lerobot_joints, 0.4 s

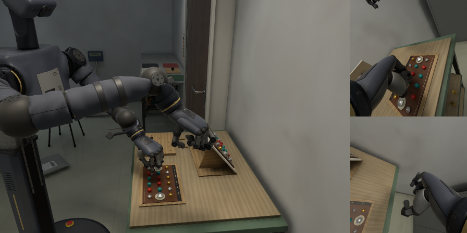R joints 92 37 -83 75 -114 70 -140, 701 -220 254, 0 0 -100, 100 0 0, 28, tips 16 17 107, 16 77 108, 6 43 74, -10 40 66, -21 39 59. L joints 37 9 -57 100 9 -72 36, 535 -77 60, 18 -9 -98, -87 45 -20, 0, tips 21 -44 80, 17 -48 124, 6 -44 75, -10 -40 66, -22 -39 60. Torso joints 737. Base. Camera 782 -856 625, -19 90 -39, 98 21 1
{"right_j1.pos": 92.3, "right_j2.pos": 37.3, "right_j3.pos": -82.5, "right_j4.pos": 75.4, "right_j5.pos": -113.7, "right_j6.pos": 70.2, "right_j7.pos": -139.7, "right_grip.pos": 29, "right_thumb_x.pos": 15.9, "right_thumb_y.pos": 16.9, "right_thumb_z.pos": 106.8, "right_index_x.pos": 16.0, "right_index_y.pos": 76.7, "right_index_z.pos": 107.8, "right_middle_x.pos": 6.4, "right_middle_y.pos": 43.3, "right_middle_z.pos": 74.1, "right_ring_x.pos": -9.9, "right_ring_y.pos": 39.9, "right_ring_z.pos": 65.9, "right_little_x.pos": -21.1, "right_little_y.pos": 38.7, "right_little_z.pos": 59.2, "left_j1.pos": 37.1, "left_j2.pos": 9.0, "left_j3.pos": -56.6, "left_j4.pos": 100.2, "left_j5.pos": 9.3, "left_j6.pos": -71.5, "left_j7.pos": 36.3, "left_grip.pos": 0, "left_thumb_x.pos": 21.0, "left_thumb_y.pos": -44.2, "left_thumb_z.pos": 80.3, "left_index_x.pos": 17.2, "left_index_y.pos": -47.7, "left_index_z.pos": 124.5, "left_middle_x.pos": 5.8, "left_middle_y.pos": -43.7, "left_middle_z.pos": 74.7, "left_ring_x.pos": -9.9, "left_ring_y.pos": -40.0, "left_ring_z.pos": 65.8, "left_little_x.pos": -22.2, "left_little_y.pos": -38.5, "left_little_z.pos": 59.8, "t1.pos": 736.9, "forward.pos": 0.0, "left.pos": 0.0, "turn_left.pos": 0.0}

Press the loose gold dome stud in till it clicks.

{"right_j1.pos": 92.3, "right_j2.pos": 37.3, "right_j3.pos": -82.5, "right_j4.pos": 75.5, "right_j5.pos": -113.7, "right_j6.pos": 70.2, "right_j7.pos": -139.7, "right_grip.pos": 30, "right_thumb_x.pos": 15.9, "right_thumb_y.pos": 16.6, "right_thumb_z.pos": 106.0, "right_index_x.pos": 16.0, "right_index_y.pos": 77.0, "right_index_z.pos": 107.8, "right_middle_x.pos": 6.4, "right_middle_y.pos": 43.3, "right_middle_z.pos": 74.2, "right_ring_x.pos": -9.9, "right_ring_y.pos": 39.9, "right_ring_z.pos": 66.1, "right_little_x.pos": -20.7, "right_little_y.pos": 39.0, "right_little_z.pos": 58.3, "left_j1.pos": 43.7, "left_j2.pos": 1.3, "left_j3.pos": -56.8, "left_j4.pos": 83.8, "left_j5.pos": 11.2, "left_j6.pos": -65.2, "left_j7.pos": 34.7, "left_grip.pos": 0, "left_thumb_x.pos": 20.5, "left_thumb_y.pos": -44.3, "left_thumb_z.pos": 80.6, "left_index_x.pos": 17.0, "left_index_y.pos": -47.6, "left_index_z.pos": 124.8, "left_middle_x.pos": 5.8, "left_middle_y.pos": -43.7, "left_middle_z.pos": 74.6, "left_ring_x.pos": -9.9, "left_ring_y.pos": -40.0, "left_ring_z.pos": 65.7, "left_little_x.pos": -21.7, "left_little_y.pos": -38.7, "left_little_z.pos": 60.0, "t1.pos": 737.1, "forward.pos": 0.0, "left.pos": 0.0, "turn_left.pos": 0.0}
